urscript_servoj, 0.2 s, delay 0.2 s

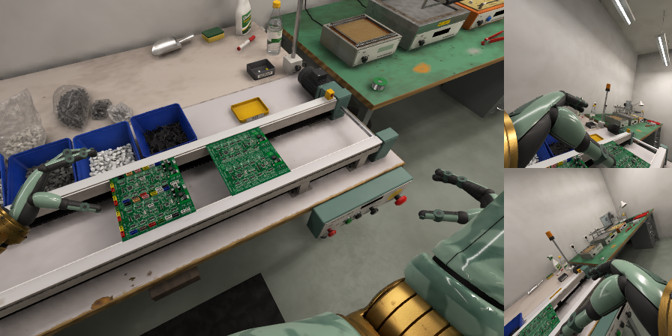R joints 159 45 -109 132 -91 108 90, 191 -401 1048, 85 44 -29, 44 -89 -5, 81, tips 13 -10 103, 18 89 104, 3 90 105. L joints 117 36 19 85 75 -60 -89, 473 95 1042, -7 -95 -32, -88 21 -43, 81, tips 13 10 103, 18 -89 104, 3 -89 105. Torso joints 683. Camera 121 -35 1418, 54 -27 -80, -45 -89 0
servoj([2.7824, 0.7838, -1.8952, 2.3037, -1.5903, 1.8913, 1.5779]) # right
rq_move(0) # right
set_thumb([0.013, -0.010, 0.103]) # right
set_index([0.018, 0.089, 0.104]) # right
set_middle([0.003, 0.090, 0.105]) # right
servoj([2.0373, 0.6367, 0.3347, 1.4823, 1.3103, -1.0539, -1.5536]) # left
rq_move(0) # left
set_thumb([0.013, 0.010, 0.103]) # left
set_index([0.018, -0.089, 0.104]) # left
set_middle([0.003, -0.089, 0.105]) # left
set_torso([0.683])

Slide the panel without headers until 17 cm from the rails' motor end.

servoj([2.7778, 0.7591, -1.9051, 2.3095, -1.5966, 1.8982, 1.5967]) # right
servoj([2.0614, 0.6381, 0.3290, 1.4921, 1.3081, -1.0473, -1.5411]) # left
set_torso([0.645])
